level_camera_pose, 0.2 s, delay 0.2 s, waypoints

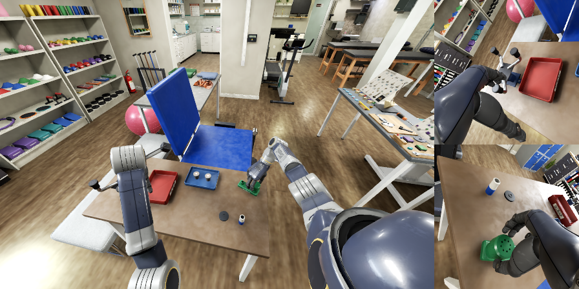R 201 688 483, 0 100 0, -83 0 -56, 52, tips 15 13 124, 24 80 125, 6 80 126, -10 41 66, -22 39 60. L -275 479 361, 0 100 0, 65 0 -76, 96, tips 15 12 123, 21 -106 124, 4 -106 125, -13 -107 122, -28 -104 102. Base. Camera 1557, 0 65 76, 100 0 0
R550672371500600500417500444052t500500500i500500500m500500500r500500500l500500500 L431620340500600500565500424096t500500500i500500500m500500500r500500500l500500500 B500500500

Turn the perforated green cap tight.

R550672371500600500417500444045t500505500i500496500m500495500r500500499l501501499 L431620340500600500564500423096
